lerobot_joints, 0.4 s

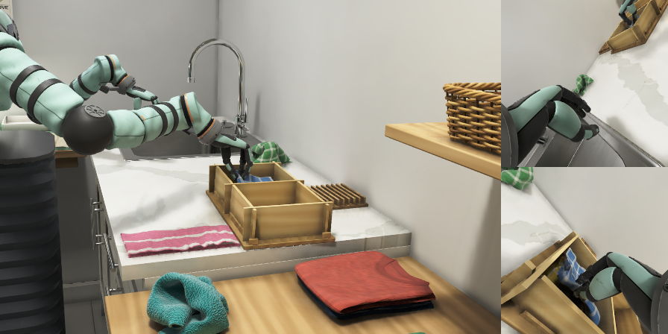R joints 41 48 -43 94 42 -78 76, 577 -265 73, 17 -11 -98, 98 -9 18, 1, tips 10 29 105, 18 41 105, 3 43 106. L joints 16 33 -14 128 58 -93 43, 439 180 123, 19 -8 -98, -90 38 -21, 25, tips 13 -20 104, 18 -58 105, 3 -58 105. Torso joints 361. Base. Camera 167 -1450 443, 33 90 -27, 94 -34 3
{"right_j1.pos": 41.0, "right_j2.pos": 47.8, "right_j3.pos": -43.1, "right_j4.pos": 94.4, "right_j5.pos": 42.2, "right_j6.pos": -77.7, "right_j7.pos": 76.3, "right_grip.pos": 1, "right_thumb_x.pos": 9.8, "right_thumb_y.pos": 28.8, "right_thumb_z.pos": 105.3, "right_index_x.pos": 18.1, "right_index_y.pos": 41.0, "right_index_z.pos": 105.0, "right_middle_x.pos": 2.9, "right_middle_y.pos": 43.2, "right_middle_z.pos": 106.3, "left_j1.pos": 15.8, "left_j2.pos": 32.6, "left_j3.pos": -13.9, "left_j4.pos": 127.5, "left_j5.pos": 57.6, "left_j6.pos": -93.3, "left_j7.pos": 43.5, "left_grip.pos": 31, "left_thumb_x.pos": 12.8, "left_thumb_y.pos": -20.5, "left_thumb_z.pos": 104.1, "left_index_x.pos": 17.7, "left_index_y.pos": -57.9, "left_index_z.pos": 105.3, "left_middle_x.pos": 3.2, "left_middle_y.pos": -57.7, "left_middle_z.pos": 105.0, "t1.pos": 361.1, "forward.pos": 0.0, "left.pos": 0.0, "turn_left.pos": 0.0}

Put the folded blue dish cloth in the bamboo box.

{"right_j1.pos": 44.6, "right_j2.pos": 46.3, "right_j3.pos": -43.0, "right_j4.pos": 88.1, "right_j5.pos": 54.8, "right_j6.pos": -82.1, "right_j7.pos": 72.3, "right_grip.pos": 0, "right_thumb_x.pos": 14.0, "right_thumb_y.pos": 46.9, "right_thumb_z.pos": 99.4, "right_index_x.pos": 16.8, "right_index_y.pos": 32.7, "right_index_z.pos": 101.3, "right_middle_x.pos": 3.7, "right_middle_y.pos": 36.1, "right_middle_z.pos": 102.7, "left_j1.pos": 15.8, "left_j2.pos": 32.6, "left_j3.pos": -13.9, "left_j4.pos": 127.5, "left_j5.pos": 57.6, "left_j6.pos": -93.3, "left_j7.pos": 43.5, "left_grip.pos": 31, "left_thumb_x.pos": 13.0, "left_thumb_y.pos": -20.1, "left_thumb_z.pos": 104.4, "left_index_x.pos": 17.7, "left_index_y.pos": -58.2, "left_index_z.pos": 105.3, "left_middle_x.pos": 3.3, "left_middle_y.pos": -57.8, "left_middle_z.pos": 105.0, "t1.pos": 361.1, "forward.pos": 0.1, "left.pos": 0.0, "turn_left.pos": 0.0}
